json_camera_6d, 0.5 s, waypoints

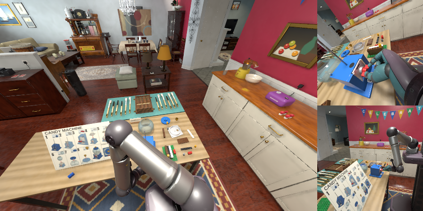R -85 360 753, -8 -20 98, 100 -5 7, 8, tips 16 30 124, 15 63 125, 6 44 74, -10 40 66, -21 39 60. Base. Camera 853, 0 -75 -66
{"arm": {"position": [-0.085, 0.360, 0.753], "rotation": [-0.035, -0.978, -0.207, 0.997, -0.050, 0.067], "gripper": 0.008, "thumb": [0.016, 0.030, 0.124], "index": [0.015, 0.063, 0.125], "middle": [0.006, 0.044, 0.074], "ring": [-0.010, 0.040, 0.066], "little": [-0.021, 0.039, 0.060]}, "base": [0.000, 0.000, 0.000]}

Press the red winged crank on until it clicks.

{"arm": {"position": [-0.086, 0.356, 0.744], "rotation": [-0.032, -0.980, -0.198, 0.997, -0.046, 0.066], "gripper": 0.008, "thumb": [0.009, 0.032, 0.124], "index": [0.013, 0.066, 0.126], "middle": [0.006, 0.044, 0.074], "ring": [-0.010, 0.040, 0.066], "little": [-0.021, 0.039, 0.060]}, "base": [0.001, 0.000, -0.002]}
